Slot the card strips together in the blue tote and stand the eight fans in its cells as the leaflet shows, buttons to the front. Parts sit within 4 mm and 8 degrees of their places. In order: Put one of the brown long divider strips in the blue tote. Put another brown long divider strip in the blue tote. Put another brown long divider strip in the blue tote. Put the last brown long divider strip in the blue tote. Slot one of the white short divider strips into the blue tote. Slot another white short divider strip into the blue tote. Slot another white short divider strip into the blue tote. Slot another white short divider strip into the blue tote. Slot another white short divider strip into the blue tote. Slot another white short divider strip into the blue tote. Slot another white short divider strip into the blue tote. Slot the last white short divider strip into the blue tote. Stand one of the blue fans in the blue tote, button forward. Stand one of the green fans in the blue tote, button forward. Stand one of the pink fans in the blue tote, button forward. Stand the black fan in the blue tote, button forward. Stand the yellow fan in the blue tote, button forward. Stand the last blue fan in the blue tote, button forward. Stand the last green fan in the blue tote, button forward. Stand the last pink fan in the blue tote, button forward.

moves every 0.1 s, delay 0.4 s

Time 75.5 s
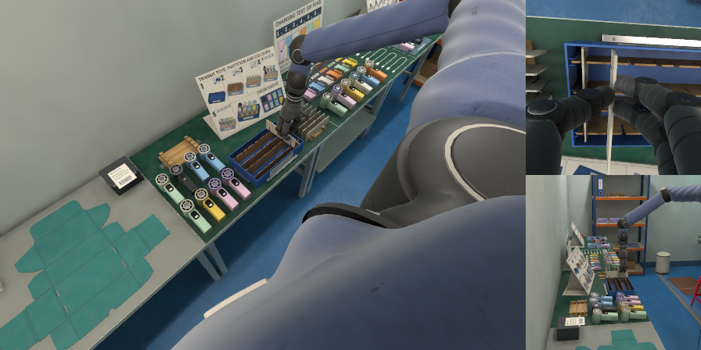C556 R526696435494600495430493429000t500490675i515509678m485509677e610552393

R500513498e492504504
R499509499
R500504499t500519490i500482491
hold
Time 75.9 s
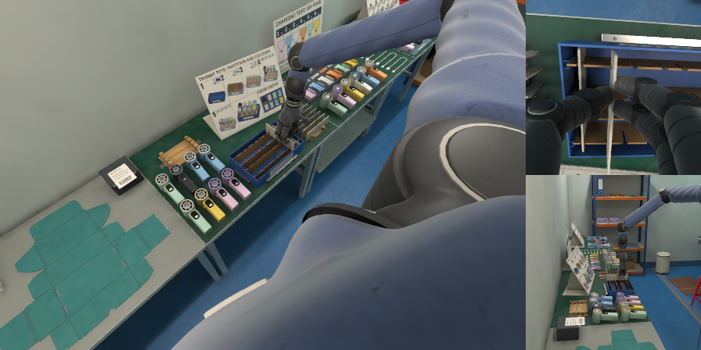C556 R525702435495600495430493429000t500490675i515509678m485509677e608554394

hold
hold
hold
hold
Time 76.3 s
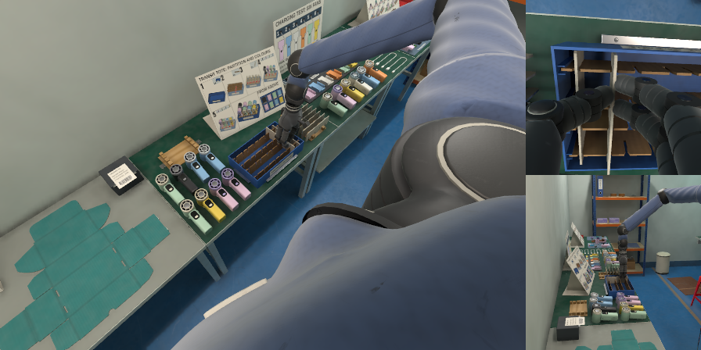C556 R525707435495600495430493429000t500490675i515509677m485509677e606556395

hold
R501498498
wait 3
Rt500510496i500491496m500491497
Rt500501500i500499500m500499500
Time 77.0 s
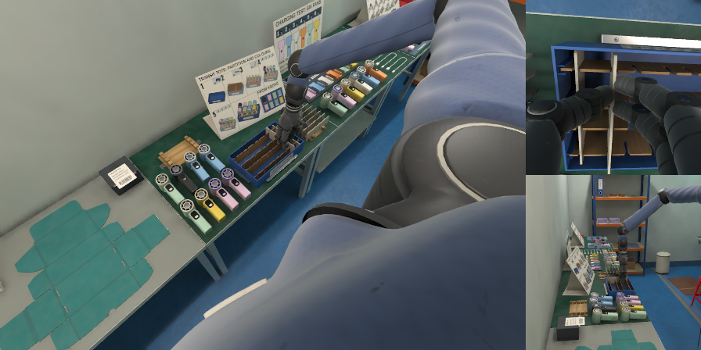C556 R526707435494600495430493429000t500490675i515509677m485509677e606556395

Rt500498500i500501500m500501500
Rt500497500i500503500m500503500
Rm500502499
hold
Ri500502500m500501500
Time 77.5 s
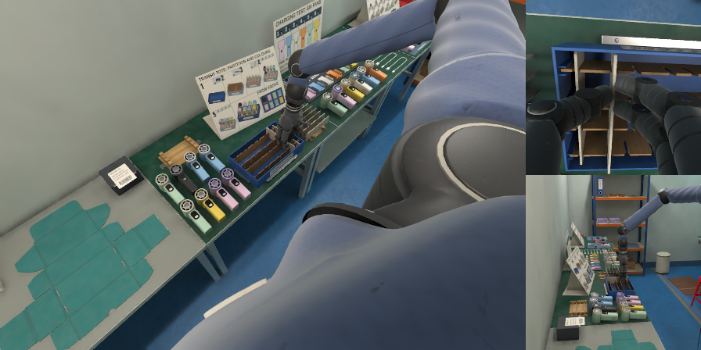C556 R526707435494600495430493429000t500488676i515510678m485510678e606556395

Rt500499500m500502500
R499494498502500498500i500502500m500502501
R497487497504500495500t500499500
R494484494505500495500
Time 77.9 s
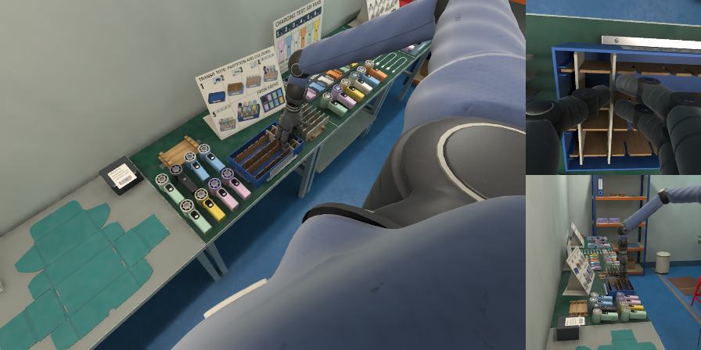C556 R526707435494600495430493429004t500486676i515512678m485512677e606556395

R492489491t500499500
R493499491
R496509494
R498512497
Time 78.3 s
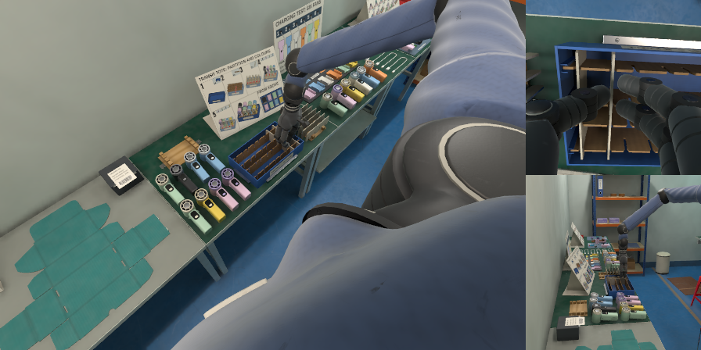C556 R525704434498600499430498429007t500485676i515514678m485514678e606555395

R499509498
R501496501499500501500
R505480505498501502500
R509469513497508503500e513489494
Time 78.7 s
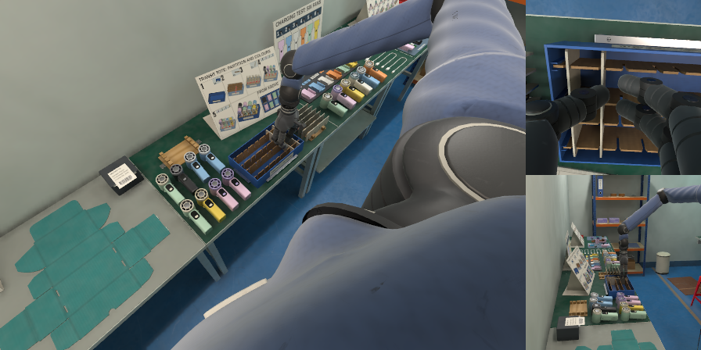C556 R523705432500600500430500429008t500484676i515514678m485514678e604555396

R511470522497518503500
R510478529498525501500
R507489530499528499500
R505496530500529498500
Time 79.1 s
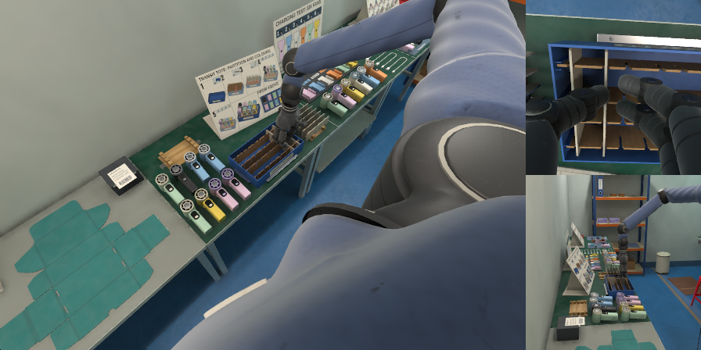C556 R524702433498600498429497430008t500484676i515514678m485514678e606555395

R505499529500530498500
R505498528500530498500e485504508
R506498527501529497500e482502509
R505498528501529497500
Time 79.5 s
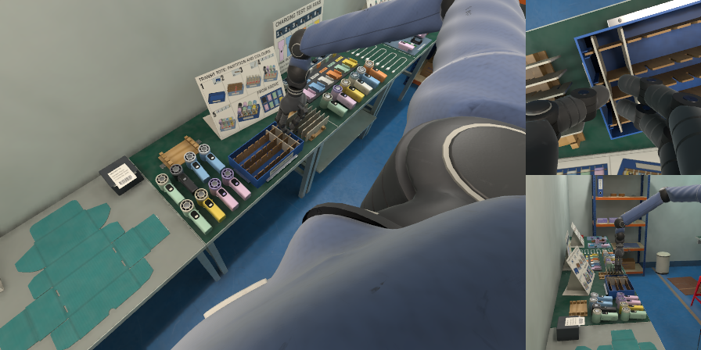C556 R528695446496600497409495460008t500484676i515514678m485514678e608553394

R504498528501529498500
R505500528500530498500
R505500528501530497500
R505502528501529497500
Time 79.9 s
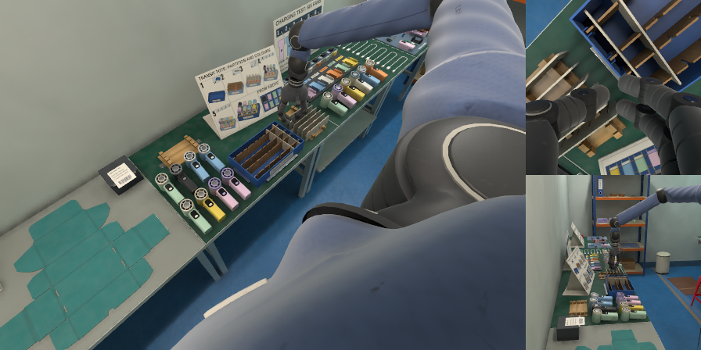C556 R530695458498600498400498502008t500484676i515514678m485514678e603553396

R505506526501527498500e473511511
R504510522501523498500
R503515515501517498500
R502515508501510499500
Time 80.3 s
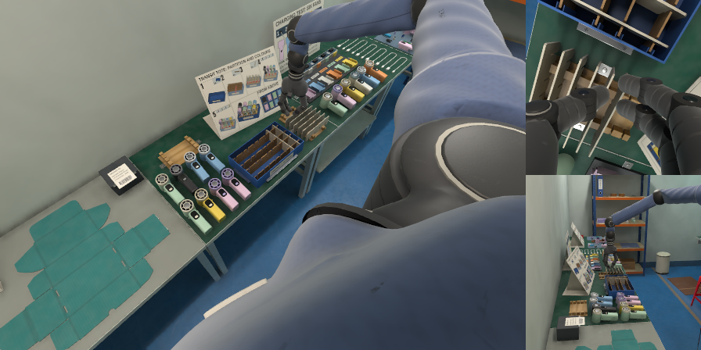C556 R532696471501600498410502544008t500484676i515514678m485514678e596556400

hold
R501500499
hold
hold
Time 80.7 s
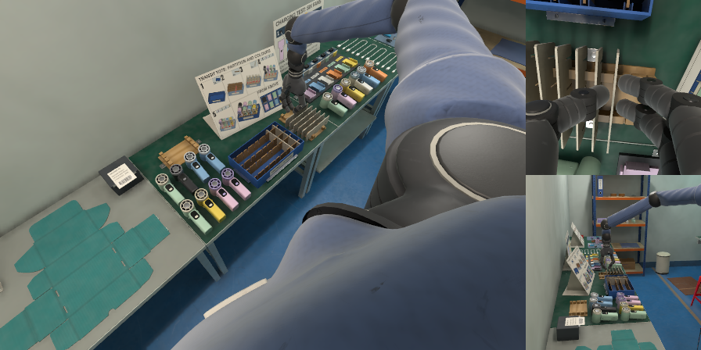C556 R534702479503600497428504569008t500484676i515514678m485514678e587560403

R499504499499500499500
R499510500498500498500
R498513500498500498500
R499511500
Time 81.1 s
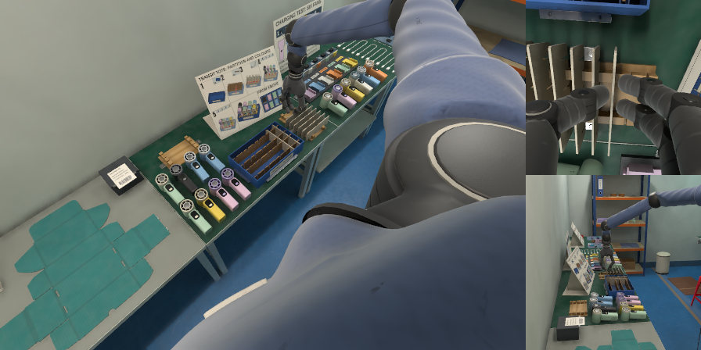C556 R534703480502600498429503570008t500484676i515514678m485514678e586562403

R500509499
R500506499
R499502498
hold
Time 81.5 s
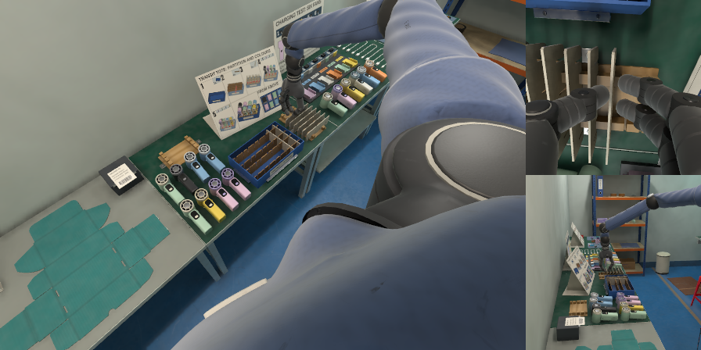C556 R534708480505600495429507570008t500484676i515514678m485514678e581564404

hold
hold
Rt500504500i500496500m500495500
R501498498
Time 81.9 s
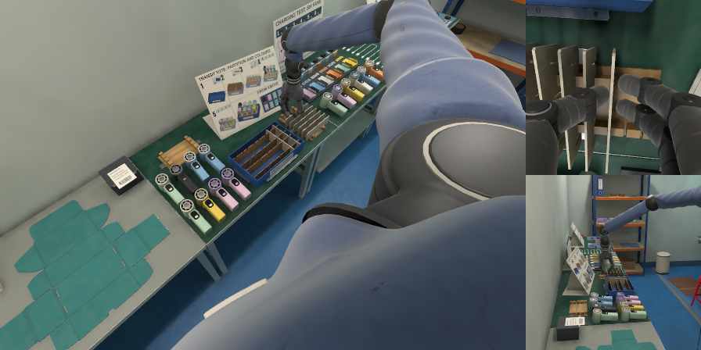C556 R534710481505600495429507570008t500484676i515514678m485514678e579567404

R501498497i500496500m500495500
R501498497t500498500i500496500m500495500
Rt500499500i500499500m500499499
R500495498t500508497i500495498m500494497
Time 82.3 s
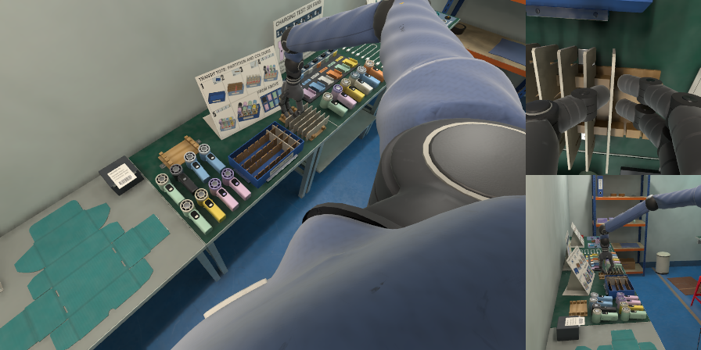C556 R534710481505600495429507570005t500486676i515513678m485512678e579567404

R499483499t500519492i500489495m500489495
R498468498500499500500t500524488i500484492m500484492
R496456490500492500500t500521489e512478498
R494454480500483501500i500484492m500483492e519473496
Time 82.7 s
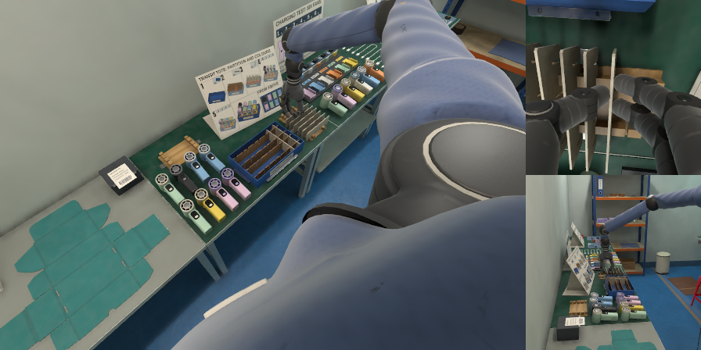C556 R534710480505600495429507570002t500485677i515510678m485509678e580566404

R491465472500475502500
R492480466500471501500
R491492464499470501500
R491497464499469501500
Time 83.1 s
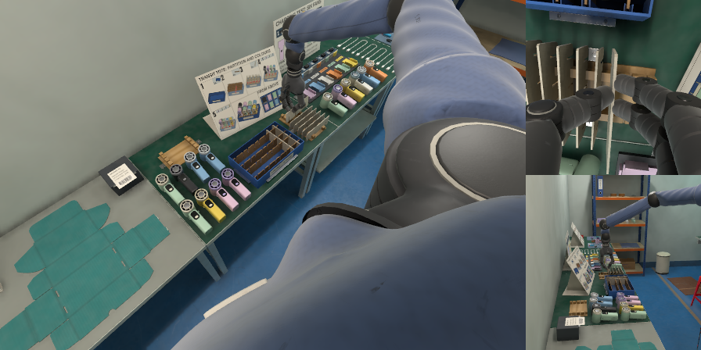C556 R533698478505600496424506564000t500489675i515509677m485509678e585561403

R491499464499469502500
R491497463499469502500
R492497463499469502500e511496495
R491497463500470502500e511497495
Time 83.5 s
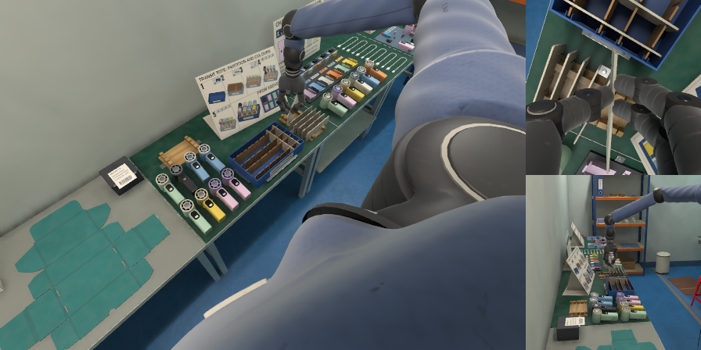C556 R529690465503600499404504528000t500489675i515509677m485509678e595553400

R492498463500470502500e512497494
R491498463499470502500e511499494
R492498466499470502500e509499495
R492501468499473502500e507500496
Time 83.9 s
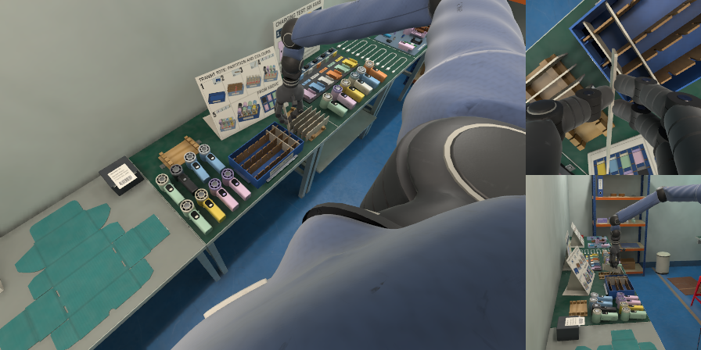C556 R526690450501600499401501483000t500489675i515509677m485509678e602552397

R494507474499479501500
R496511481500485501500
R497509490500492501500
R499503495
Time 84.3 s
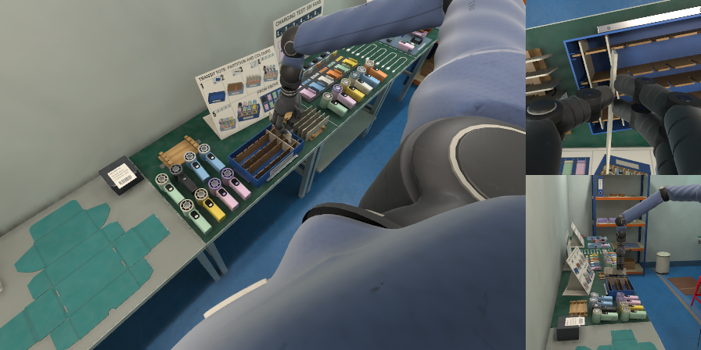C556 R522690436499600500418499443000t500489675i515509677m485509678e607550395

hold
R501497498500500500500
R500498498
R500500499498499501500
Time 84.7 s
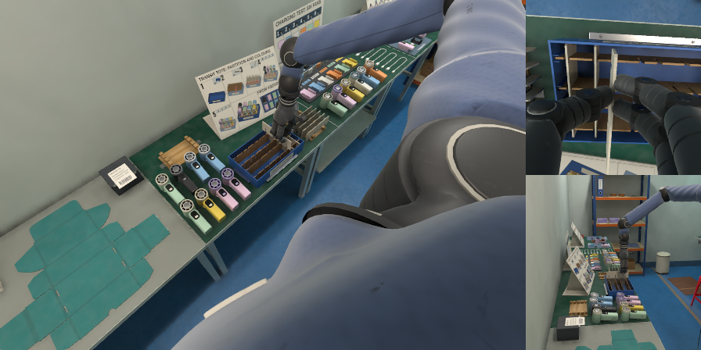C556 R520694430498600499430498429000t500489675i515509677m485509678e608551394

R500503499496499503500
R500506499
R500509499499500501500
R500513499
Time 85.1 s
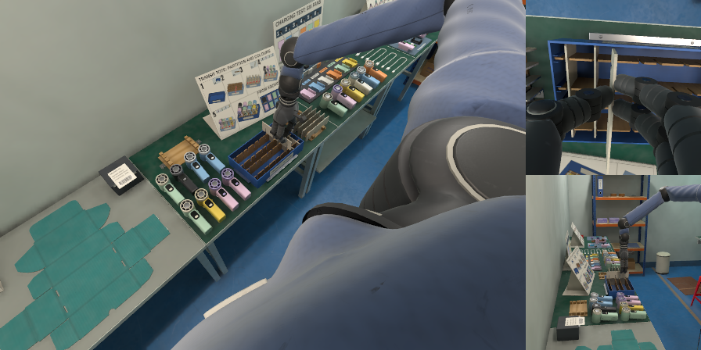C556 R521694430497600499430497429000t500489675i515509677m485509678e608551394

R500516499
R500516499
R500515498
R500513498
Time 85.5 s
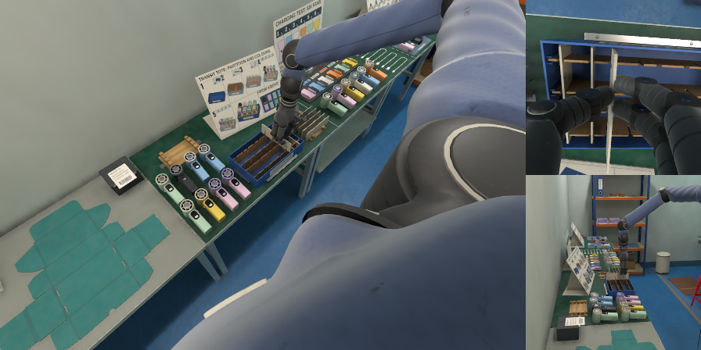C556 R520697430495600495431493428000t500489675i515509677m485509678e607552394

R500509499e492503504
R500504499
hold
hold
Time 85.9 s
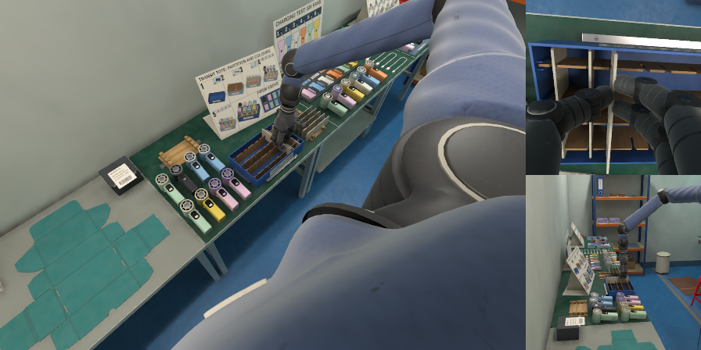C556 R521705430495600495431493428000t500489675i515509677m485509678e605555395

hold
Rt500510496i500492497m500491497
Rt500499500i500499500m500499500
Rt500498500i500501500m500501500
Rt500498500i500503500m500503500
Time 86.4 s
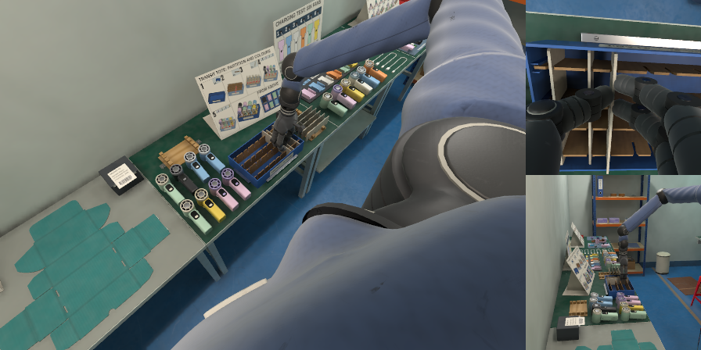C556 R521707430495600495431493428000t500489675i515509677m485509678e603556396

Rm500502499
hold
hold
hold
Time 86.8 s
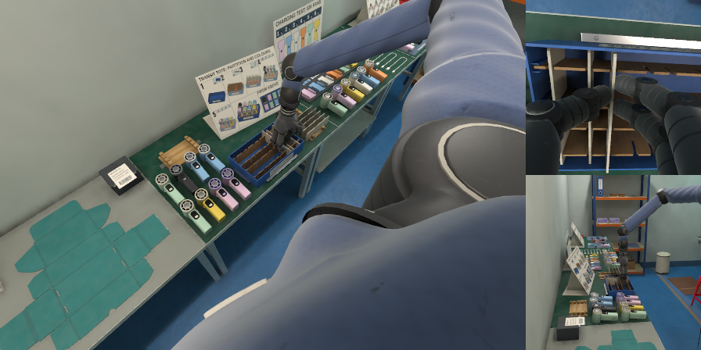C556 R521707430495600495431493428001t500487676i515510678m485510678e603556396

R499495497502500498500i500501500m500502501
R497488496504501496500t500499500i500502500
R494485494505501496500t500498500
R493489491503500497500m500502500
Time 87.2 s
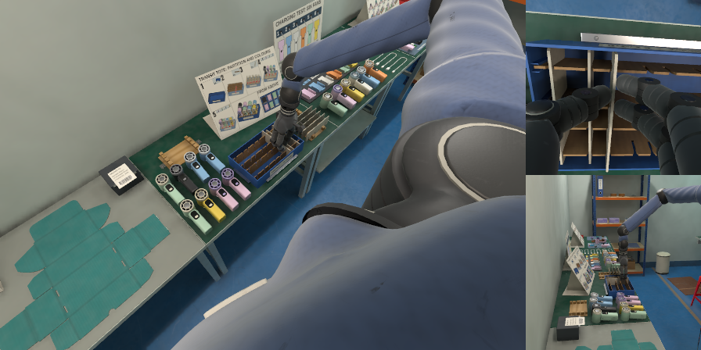C556 R521707430495600495431493428003t500486676i515512678m485512677e603556396

R494498491
R496508494
R498512497
R500509498
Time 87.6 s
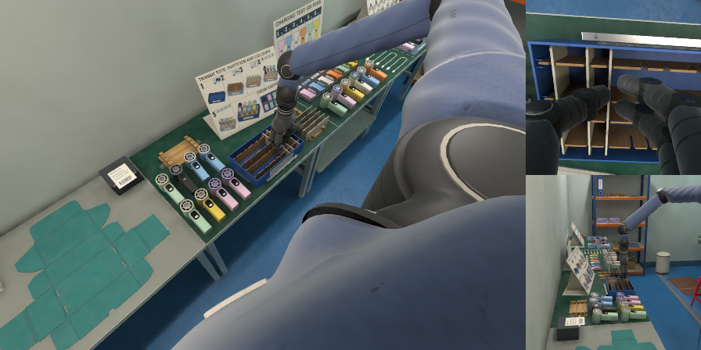C556 R519703429499600500430500429006t500485676i515514678m485513678e603554397

R502495501499501501500
R505479505498502502500
R509470513497507503500
R514470523497517503500
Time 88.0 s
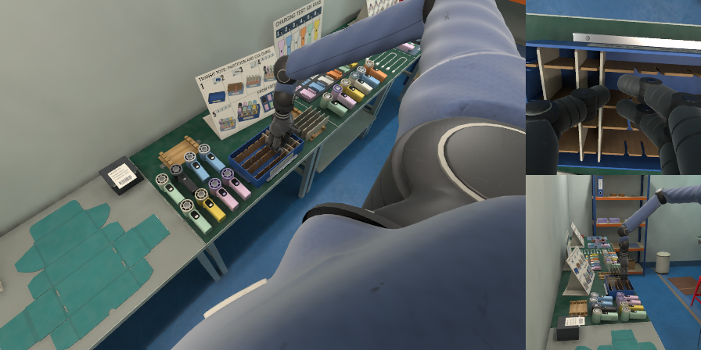C556 R518707427500600500430500429007t500484676i515514678m485515678e600556398

R515479529498525501500e508494496
R514488531499528499500e497497502
R511495530500529498500e494501503
R511498529500530498500e491503505
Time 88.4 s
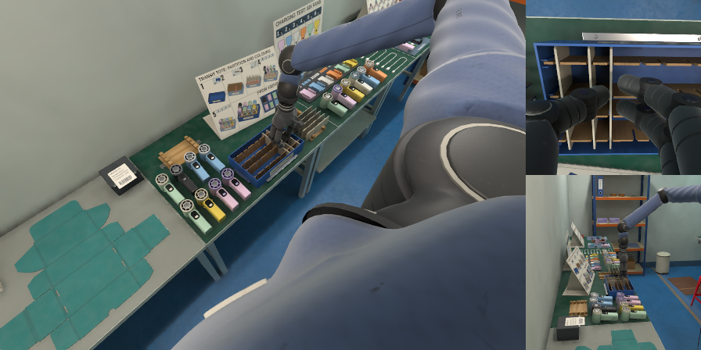C556 R520699431497600497425496434007t500484676i515514678m485515678e605554396

R512499528500530497500
R512498528501530497500
R513498528501530498500
R512498529501529498500
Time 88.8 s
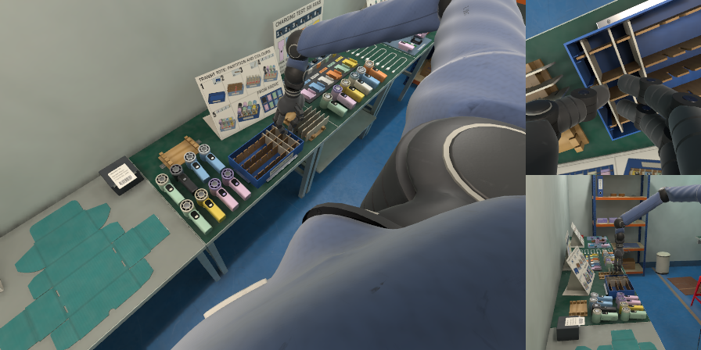C556 R526695444497600497405496470007t500484676i515514678m485515678e607552395

R512499529501529498500
R510500529501530497500e482507508
R512502527501529497500e481505508
R510505526501528498500
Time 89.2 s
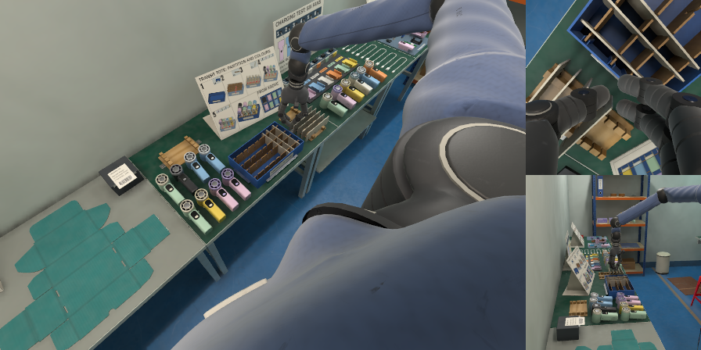C556 R532695457499600498401499513007t500484676i515514678m485515678e604554396

R509510522501523498500
R507517515501517498500
R503515509501510499500
hold
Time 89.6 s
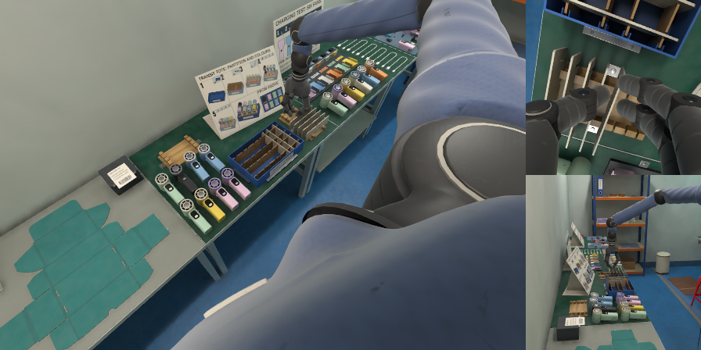C556 R536696469501600498415502553007t500484676i515514678m485515678e598556399

R501500499
hold
hold
R499505499499500499500
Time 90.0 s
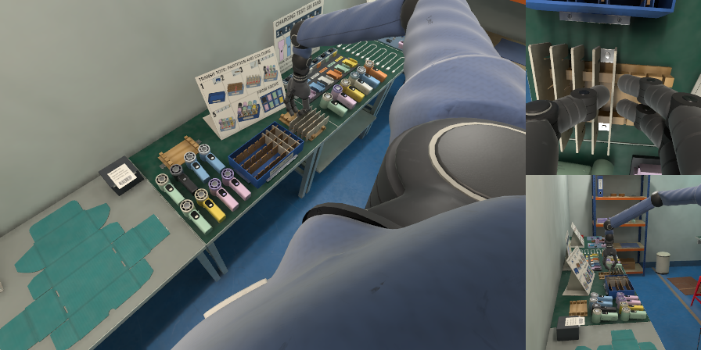C556 R539703475503600497429504570007t500484676i515514678m485515678e592560401

R499511500498500498500
R498513500
R499510499
R499508498
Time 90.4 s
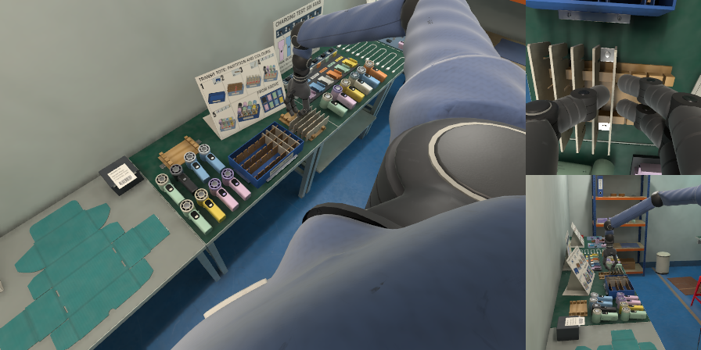C556 R539703476503600498429504570007t500484676i515514678m485515678e592561401

R500506499
hold
R500500499
hold
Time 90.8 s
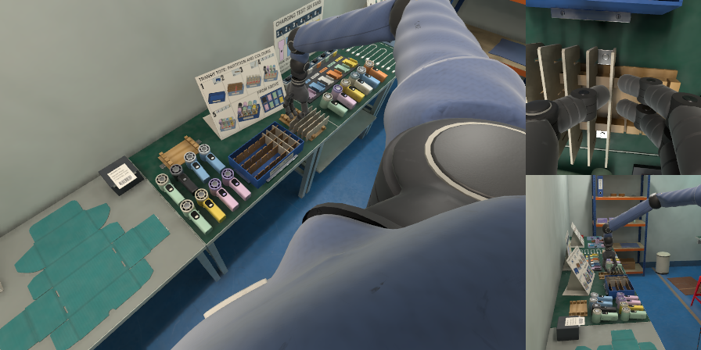C556 R539709476504600496429506570007t500484676i515514678m485515678e587564402

hold
Rt500503500i500497500m500496500
R501497497i500496500m500495500
Rt500504500
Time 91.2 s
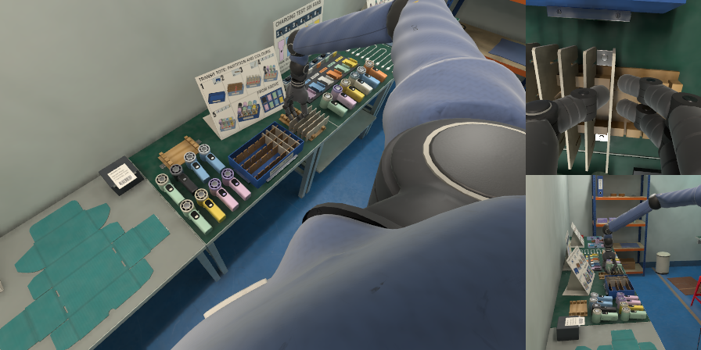C556 R538711476504600496429506570007t500484676i515514678m485515678e586565402

R501498497t500504500i500496500m500495500
Rt500499500i500496500m500499500
R500496499t500506497i500495498m500494497
R499483499t500515492i500489494m500488494
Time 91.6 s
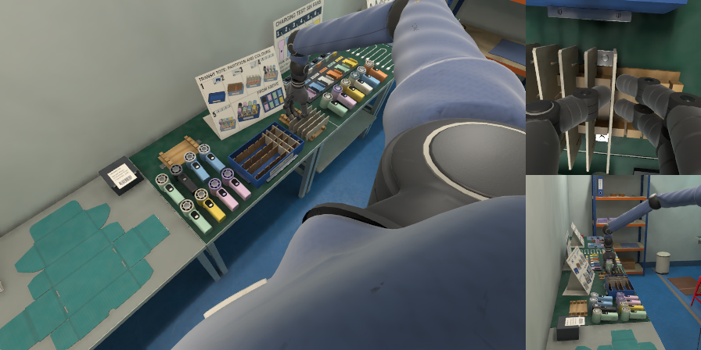C556 R539711476504600496429506570002t500487676i515511678m485511678e586565402

R498468498500499500500t500523488i500485492m500484492e503486501
R494455490500492500500t500521489
R489453480500484501500t500520490
R485464470500476501500m500484493
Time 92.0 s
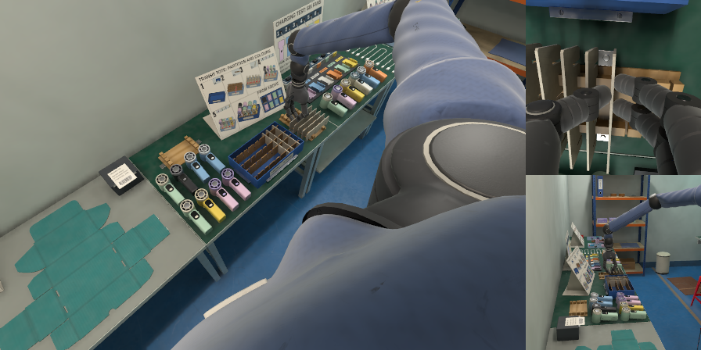C556 R539710476504600496429506570000t500487676i515509678m485509678e587565402

R483481464499471501500
R482493462499469501500
R483498462499469502500e508496497
R482498461499469502500e507496497
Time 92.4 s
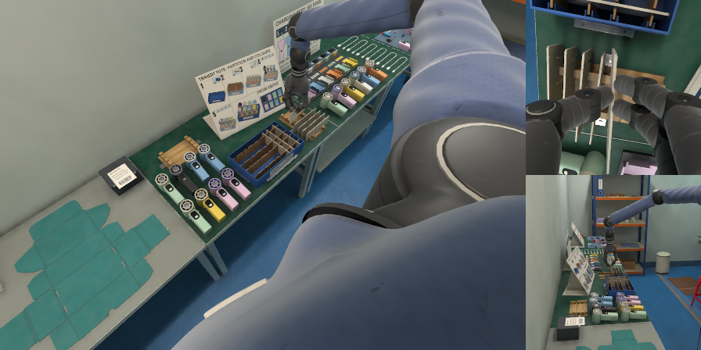C556 R536693471504600498419504558000t500489675i515509677m485509677e594556400

R483497460499469502500e508497496
R483497460499469502500e507498496
R483498461500469502500e504498498
R483498461500469502500
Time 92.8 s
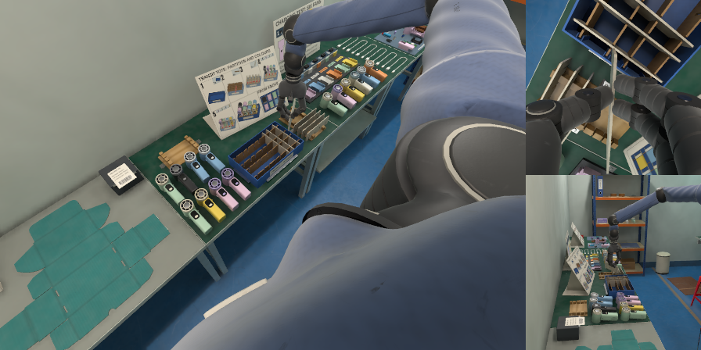C556 R528690456503600499402503517000t500489675i515509677m485509677e601552398

R483498462499470502500
R484499463499471502500
R485501465499473502500
R489507472500478502500
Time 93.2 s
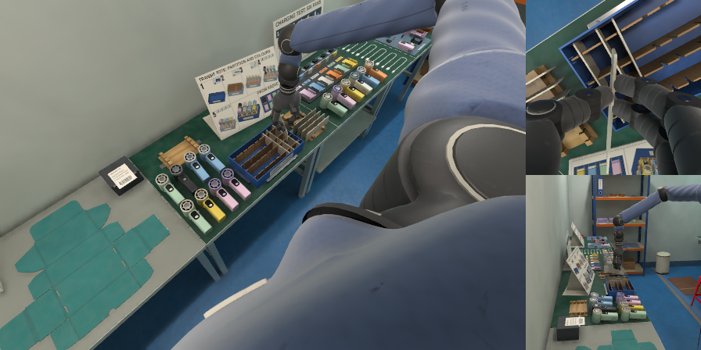C556 R521690440500600500404500472000t500489675i515509677m485509677e604551396

R492512481500485501500
R496509489500492500500
hold
hold
